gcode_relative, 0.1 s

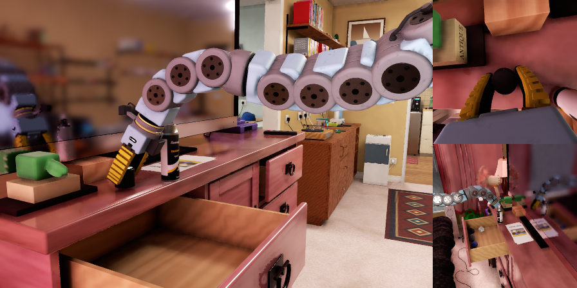R 856 123 1062, 51 9 -86, 16 -99 0, 42. Base. Camera 279 723 1262, 47 -87 -15, -88 -48 0

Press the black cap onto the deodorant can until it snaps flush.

G91 G1 X0.0 Y-1.5 Z19.2 A0.0 B0.0 C-0.5 S32.9
